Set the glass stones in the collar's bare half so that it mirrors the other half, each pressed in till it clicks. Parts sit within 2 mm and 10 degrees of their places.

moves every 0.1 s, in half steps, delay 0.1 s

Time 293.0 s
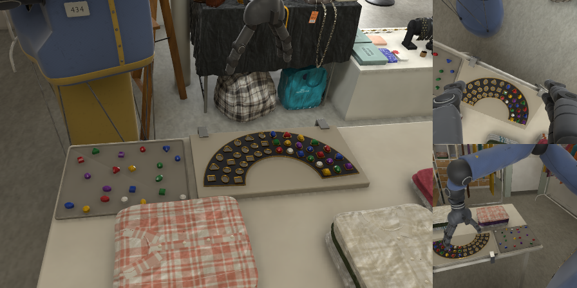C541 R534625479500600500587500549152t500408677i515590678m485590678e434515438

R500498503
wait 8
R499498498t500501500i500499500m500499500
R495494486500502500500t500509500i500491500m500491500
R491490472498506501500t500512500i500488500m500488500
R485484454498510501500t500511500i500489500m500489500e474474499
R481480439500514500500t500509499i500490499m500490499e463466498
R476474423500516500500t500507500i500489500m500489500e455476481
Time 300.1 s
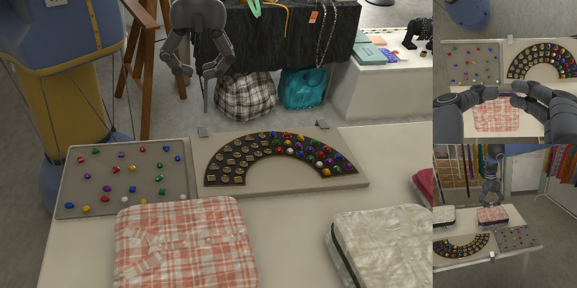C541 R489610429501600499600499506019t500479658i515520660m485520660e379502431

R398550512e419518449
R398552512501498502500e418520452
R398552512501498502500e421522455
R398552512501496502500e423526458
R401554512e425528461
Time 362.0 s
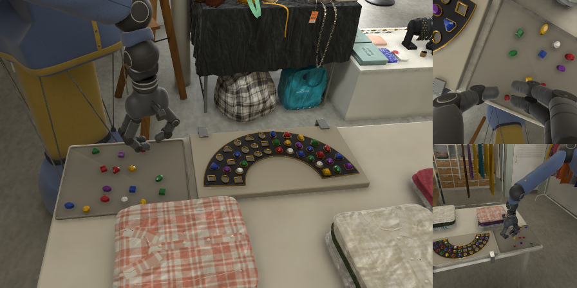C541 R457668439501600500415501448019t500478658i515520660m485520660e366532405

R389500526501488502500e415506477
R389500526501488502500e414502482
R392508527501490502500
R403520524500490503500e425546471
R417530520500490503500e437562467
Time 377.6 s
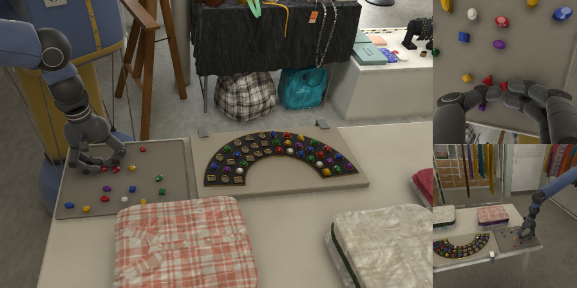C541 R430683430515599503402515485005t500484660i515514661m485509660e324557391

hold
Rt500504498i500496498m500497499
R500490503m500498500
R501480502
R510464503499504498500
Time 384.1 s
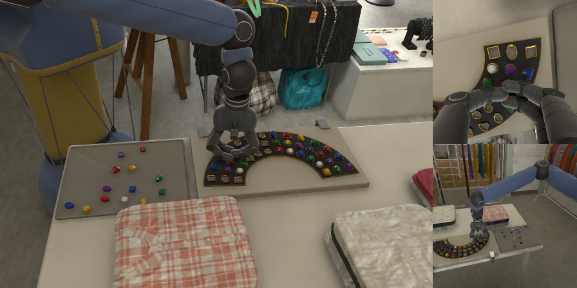C541 R517674435500600500401500513000t500494656i515505658m485504659e413551421

R493478500t500503498
hold
hold
Rt500504498
Rt500502500i500499500m500498499
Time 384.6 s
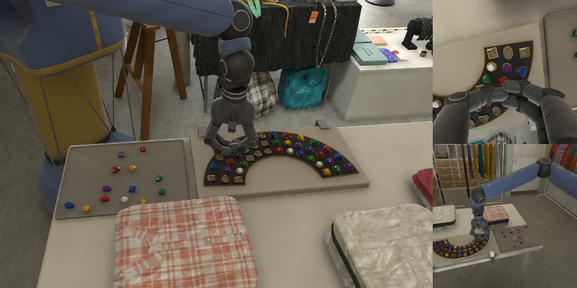C541 R516670435500600501401500513000t500494656i515505658m485505659e412550421

Rt500499501i500501501m500501500
R493494500t500497501i500502501m500502500
R479488496t500491501i500508501m500508501
R460484490500502500500t500486502i500514501m500514501
R439488486500504500500t500484502i500516501m500516501
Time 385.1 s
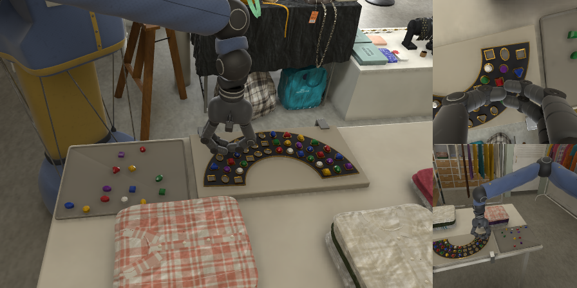C541 R512668434500600500401500514003t500486658i515512660m485511660e408548418

R420494480t500489500
R406498476500502500500i500506500e423490458
R399498473500502500500
R395496474501504502500
R395496474
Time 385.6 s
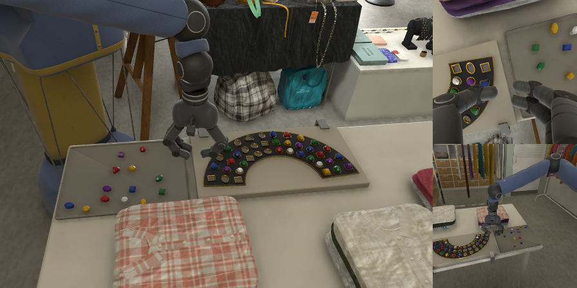C541 R487668427501600500401501517025t500475658i515523660m485523661e386545407

R395498474500504503500
R396498476e409498469
R398498475501502502500e407498473
R397498473501502502500
R397504473501504502500
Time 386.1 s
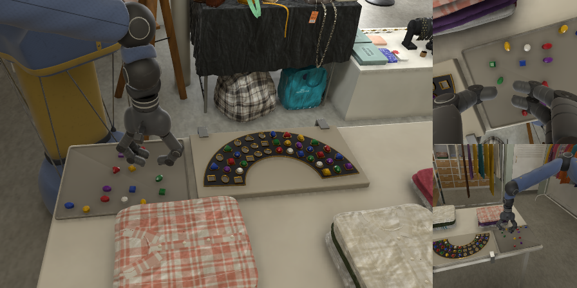C541 R460668419501600500402501519026t500475658i515523660m485523661e360545398

R401512475
R407522477500504503500e417518483
R424530482e435520487
R448534487498504501500e456524488
R467534493e474526489
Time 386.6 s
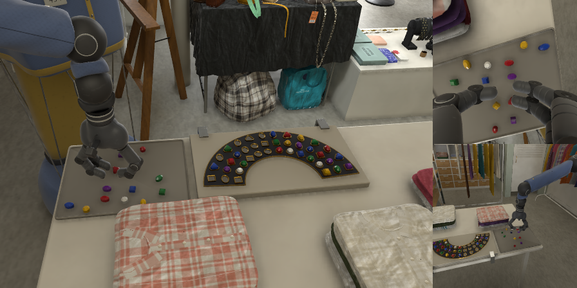C541 R439675413500600500402500522026t500475658i515523660m485523661e340549394

R485528496e492520493
R494518502
hold
hold
hold
hold
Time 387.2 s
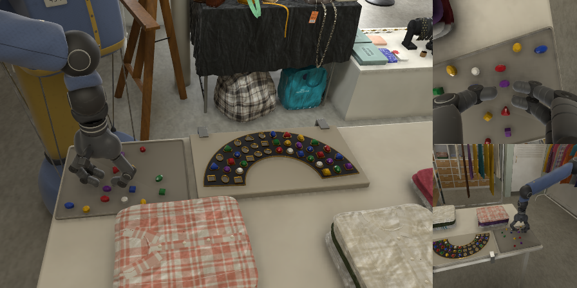C541 R436679412500600500403500523026t500475658i515523660m485523661e339551393

R501510504500502500500
R501520504
R502520503
R501510502
R500504503
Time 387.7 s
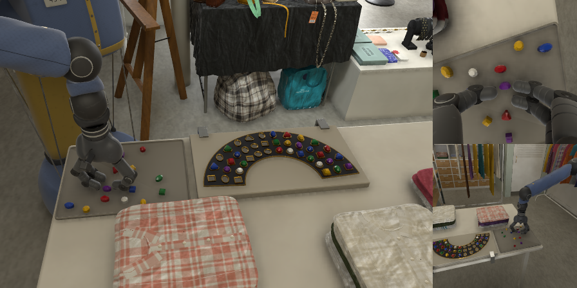C541 R437683412500600500403500523026t500475658i515523660m485523661e340554392

hold
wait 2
Rt500506500i500495500m500494499
hold
Ri500495500
Rt500503500i500495500m500495500
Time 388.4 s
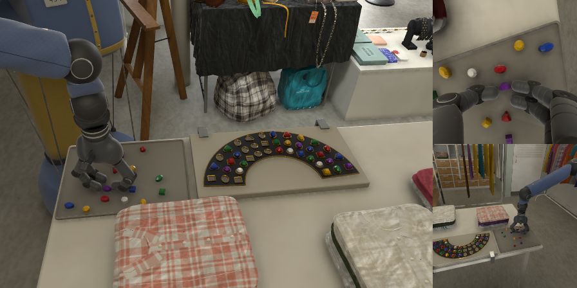C541 R437684413500600500403500523017t500480658i515519660m485519660e340554392

Rt500502500i500495500m500496500
Rt500498500i500500499m500496500
Ri500501499m500495500
Rm500495500
hold
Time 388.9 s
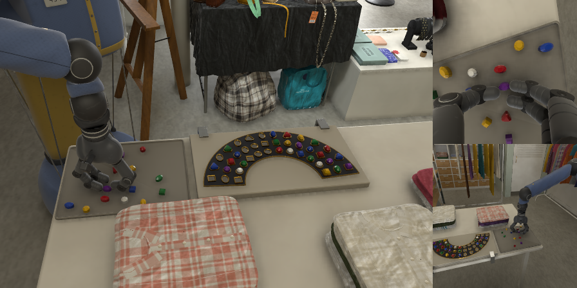C541 R437684413500600500403500523014t500479659i515518660m485513660e340554392

Rt500499500m500495500
Rt500502500i500499500m500500499
Rt500505499i500497499m500499499
Rt500506500i500495500m500498500
Rt500502500
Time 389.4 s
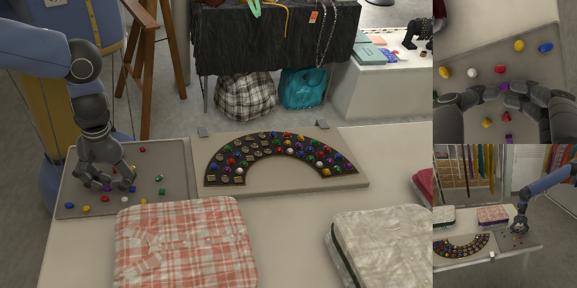C541 R437684413500600500403500523010t500481658i515518660m485509659e340554392

Ri500499499m500500501
Rt500503498i500498498m500500499
R500494503
R500486503t500505498i500496499m500499499
R505474504500508500500
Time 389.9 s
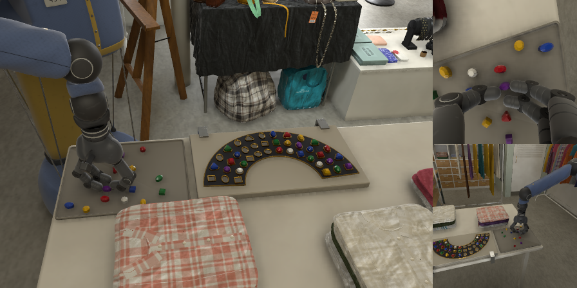C541 R437683413500600500403500523009t500482659i515518660m485508659e339554392

R513460508500522500500t500504498m500499500
R532448513500534500500
R554446522500538500500e546478511
R577452529498536501500e571476514
R594462534498536501500e590484517
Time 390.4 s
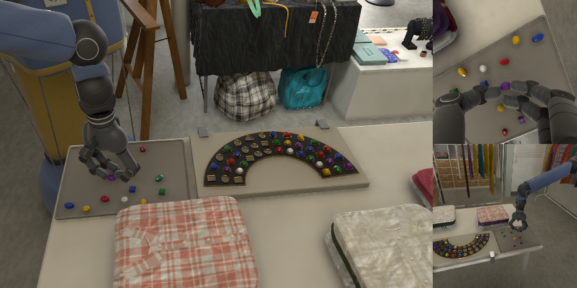C541 R445672416500600500411500546008t500482659i515519661m485507659e348548395

R605476539500536500500e599496518
R607486539500538500500e603504520
R609494541500538500500e605512523
R607498542499536498500e602516525
R607498542499536498500e600518529
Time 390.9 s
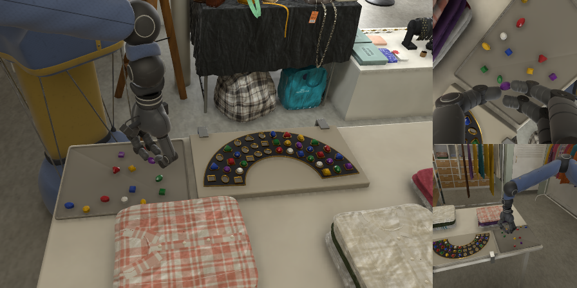C541 R472668425499600501432499573008t500482659i515519661m485507659e375548401

R607496539499538498500e601520534
R607498539499536498500e599502545
R609496541499536498500i500494497e604488557
R607496542499536498500e597500555
R607496539499538498500e595520553
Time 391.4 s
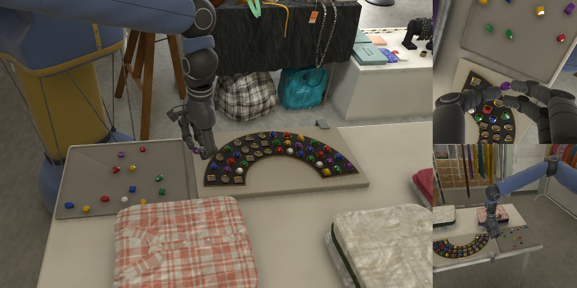C541 R500668436499600501460499591008t500482659i515519661m485507659e402548414

R605500539499538498500e593530553
R598504536499536498500e587528555
R581510531499536498500e574514554
R562518526498536497500e559514545
R540520517498534497500e541522527
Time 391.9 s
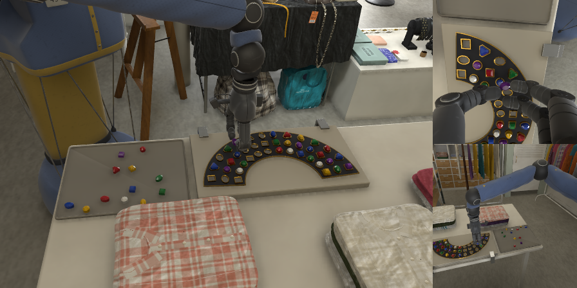C541 R525670444499600501493499600008t500482659i515518661m485507659e423552429

R520522510499526498500
R508514504499516498500
hold
hold
hold
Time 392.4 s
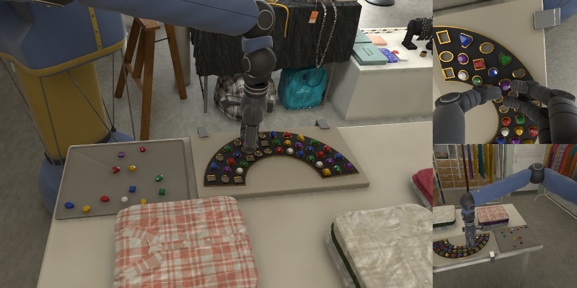C541 R530674446500600500509500600008t500482659i515518661m485507659e426556430

R501506502500504500500
R502514499500508500500
R502518499
R501512502
R500508503
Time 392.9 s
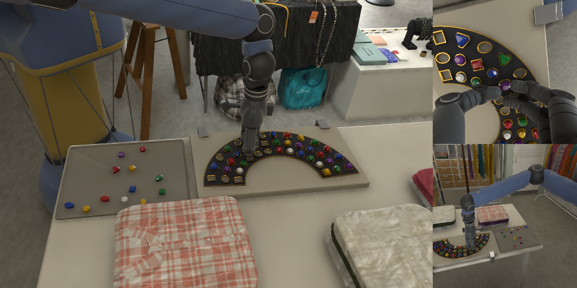C541 R530677445500600500512500599008t500482659i515518661m485507659e426558430

R500504503
hold
R500498503
hold
hold
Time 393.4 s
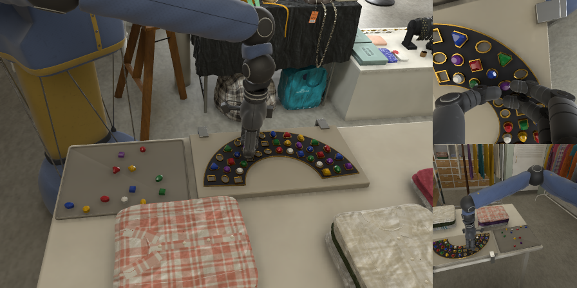C541 R530678446500600500512500599008t500482659i515518660m485507659e426559429

R500496503t500502499i500497499
R500492503t500499500i500499500
R498480504t500498500i500502500m500502500
R498472504t500497500i500503500m500503500
R499478506t500496500i500505500m500506500
Rt500498500i500502500m500511501
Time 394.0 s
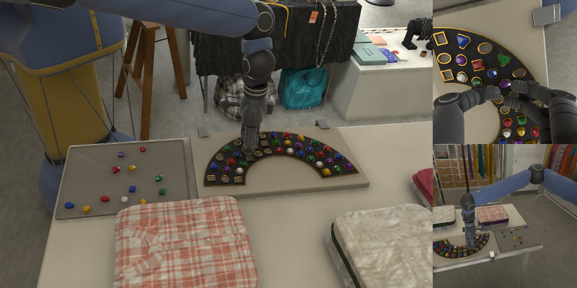C541 R530674446501600500512500599013t500479659i515521660m485509659e426556429

R500498503i500499500m500510501
Rm500508501
hold
hold
R500500503t500507500i500495500m500495501
R500502503t500506500i500495500
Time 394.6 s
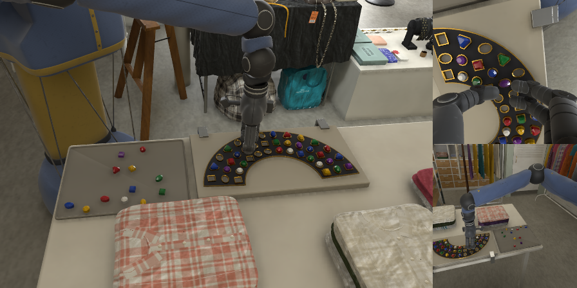C541 R530674446500600500512500599019t500478659i515520660m485520660e426557429

R500502503t500506500i500495500m500495500
R500502503t500504500i500494500m500494500
R500502503t500503500i500495500m500494500
R500502503t500503500i500494500
R501502504t500504499i500494499m500494499
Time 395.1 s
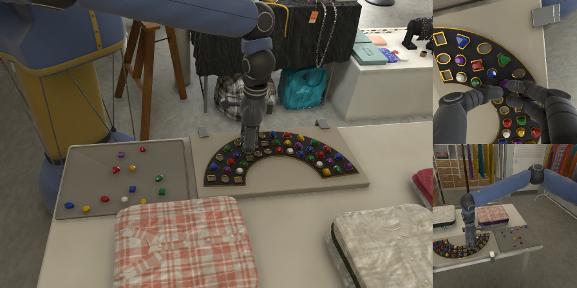C541 R530675446500600500512500599003t500486659i515512661m485511661e426557429

R501502504t500504499
R500506503t500501500i500499500m500499500
R498510501t500501499i500498499m500498499
R500518503t500504498i500496499m500496498
R500526503t500506496i500494497m500493496
